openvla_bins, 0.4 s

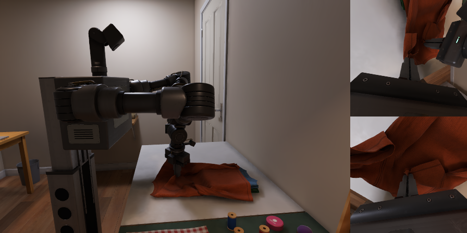R 10 263 895, 1 93 38, 73 25 -63, 3. L 0 162 994, 5 99 -16, -45 -12 -89, 2. Base. Camera 468, -2 -98 -18

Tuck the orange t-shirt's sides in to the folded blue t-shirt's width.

125 137 128 126 128 127 0 128 128 128 128 128 128 0 128 128 128
